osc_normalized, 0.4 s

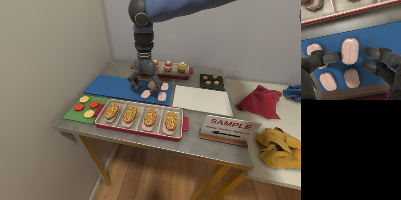R 701 -5 43, -1 0 -100, 49 87 -1, 48, tips 0 -36 160, 15 35 161, -15 35 161. Base. Head -2 41. Camera 140 -7 475, 75 -3 -67, -4 -100 0

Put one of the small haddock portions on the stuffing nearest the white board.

[0.008, -0.008, -0.033, 0.010, -0.004, -0.031, 0.36, 0.000, 0.000, 0.000, 0.000, 0.000, 0.000, 0.000, 0.000, 0.000, 0.000, 0.000, 0.000, 0.000, 0.000]
